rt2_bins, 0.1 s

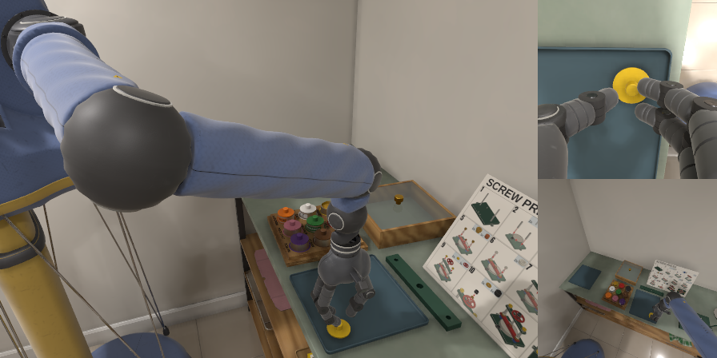R 390 -758 66, 0 0 -100, -90 44 0, 19, tips 0 -21 176, 15 20 178, -15 20 178. Camera -99 -1162 749, 53 70 -47, 77 -63 -6

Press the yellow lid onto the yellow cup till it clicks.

0 127 129 121 128 128 128 223 128 128 128 128 128 128 128 128 128
